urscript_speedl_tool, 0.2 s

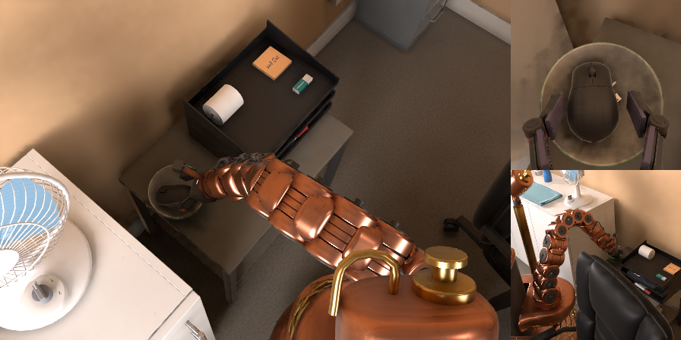R -158 1216 495, -65 74 16, 24 0 97, 71. Camera 1752, 2 91 42, 100 -3 0

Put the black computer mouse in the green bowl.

speedl(in_tool([0.112, 0.000, -0.151, 0.00, 0.15, 0.00]), a=5)
rq_move(65)
